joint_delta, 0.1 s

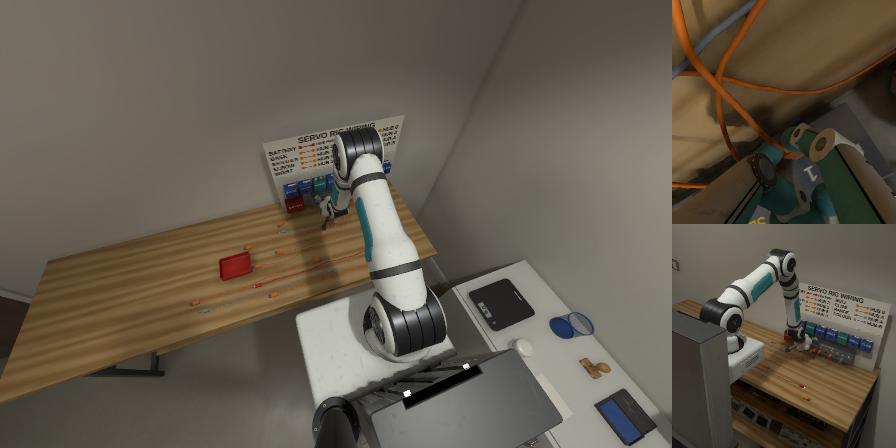R joints 4 61 103 -6 -25 2, 704 -29 51, 66 0 -75, 75 0 66, 38, tips 0 28 100, 9 -2 148, 16 22 108, -15 20 107, -8 -3 148. Torso joints 875. Camera 11 163 950, 53 -19 -83, -33 -95 0

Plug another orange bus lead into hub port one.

R500500499500500500501i492500497m500500500r500500500l509505495
